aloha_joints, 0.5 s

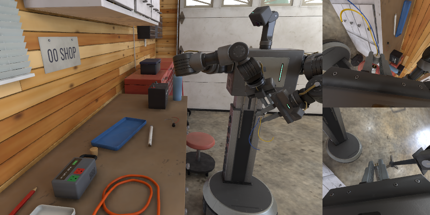R joints 94 36 -76 115 -67 29 24, 430 -76 206, -24 59 -77, 45 77 45, 14. L joints 100 -15 -107 31 -57 68 -52, 575 -156 197, -39 -66 -64, -33 -55 77, 18. Torso joints 749. Camera 1323 -444 492, -93 -12 -34, -13 99 0
[1.749, -0.260, -1.872, 0.547, -1.001, 1.193, -0.902, 0.16, 1.649, 0.627, -1.318, 2.009, -1.167, 0.506, 0.421, 0.13, 0.749]

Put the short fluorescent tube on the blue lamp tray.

[1.745, -0.230, -1.807, 0.597, -1.055, 1.130, -0.932, 0.00, 1.650, 0.625, -1.318, 2.010, -1.167, 0.503, 0.426, 0.00, 0.749]
